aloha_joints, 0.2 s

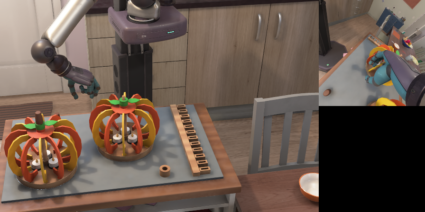R joints 46 60 -12 62 31 93 -144, 412 -351 172, -10 3 -99, 12 99 2, 38, tips 15 20 124, 24 73 125, 6 73 125, -10 40 66, -21 39 59. Torso joints 820. Base. Camera 1829 -634 1076, -77 31 -56, 37 93 1
[0.796, 1.039, -0.205, 1.084, 0.539, 1.626, -2.509, 0.40, 0.015, 0.020, 0.124, 0.024, 0.073, 0.125, 0.006, 0.073, 0.125, -0.010, 0.040, 0.066, -0.021, 0.039, 0.059, 0.820, 0.000, 0.000, 0.000]

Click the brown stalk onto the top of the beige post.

[0.912, 1.062, -0.219, 1.147, 0.615, 1.513, -2.529, 0.35, 0.015, 0.022, 0.124, 0.024, 0.072, 0.125, 0.006, 0.072, 0.125, -0.010, 0.040, 0.067, -0.021, 0.039, 0.059, 0.820, 0.000, 0.000, 0.000]
